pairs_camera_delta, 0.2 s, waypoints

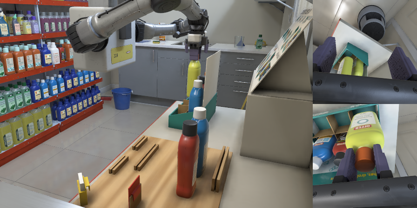R 179 -217 1229, -1 94 33, 40 -30 87, 31. L 218 -294 1462, -2 95 32, 100 0 6, 94. Camera 461, 2 -95 -32

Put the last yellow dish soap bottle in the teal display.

R: position x=+0 y=+3 z=+1 rotation rx=-0.3 ry=-0.3 rz=-0.1 grip=-31 | L: position x=+0 y=+0 z=+0
